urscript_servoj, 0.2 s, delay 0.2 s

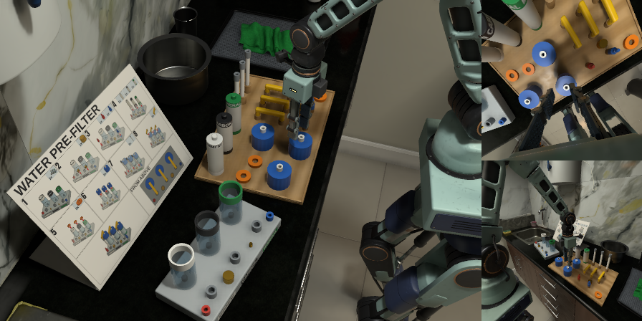R joints -20 21 -38 127 21 38 -6, 393 -88 111, 1 0 -100, -45 -89 0, 38. Torso joints 406. Base. Camera 370 883 1082, 11 -65 -75, -98 -17 0
servoj([-0.3442, 0.3691, -0.6550, 2.2159, 0.3677, 0.6545, -0.1053])
rq_move(185)
set_torso([0.406])
set_base([0.000, 0.000, 0.0000])

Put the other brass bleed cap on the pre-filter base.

servoj([0.0437, 0.4991, -0.5321, 2.0403, 0.3772, 0.6888, -0.7447])
